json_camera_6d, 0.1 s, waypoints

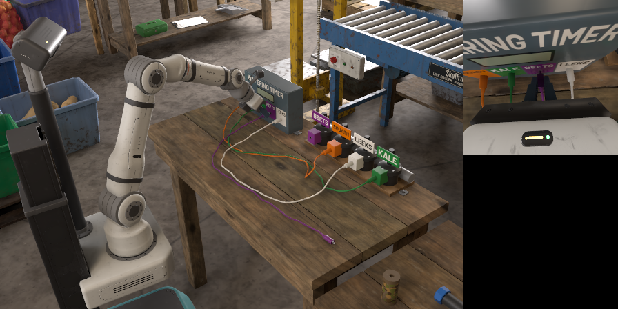R 122 -152 1951, 56 46 68, 54 42 -73, 12. Base. Camera 1834, -7 -84 -54
{"arm": {"position": [0.122, -0.152, 1.951], "rotation": [0.627, -0.779, 0.012, 0.539, 0.423, -0.729], "gripper": 0.012}, "base": [0.000, 0.000, 0.000]}

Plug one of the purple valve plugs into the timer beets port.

{"arm": {"position": [0.128, -0.156, 1.955], "rotation": [0.620, -0.784, 0.018, 0.547, 0.417, -0.726], "gripper": 0.000}, "base": [-0.001, 0.000, 0.000]}
